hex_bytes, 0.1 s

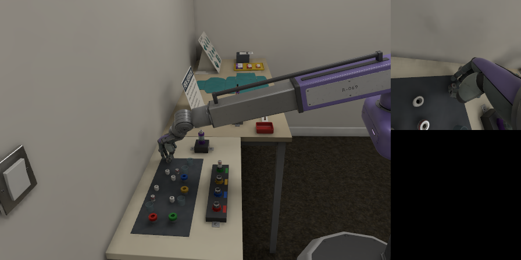R -153 648 1023, 0 100 0, -67 0 74, 13, tips 15 34 122, 24 65 123, 6 59 123, -8 31 78, -18 32 71. Base. Camera 671, -3 46 89, 100 6 0

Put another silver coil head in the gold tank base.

800800800800800800E0C8007EB8038007F980D8018347F6800800800800800800800800800
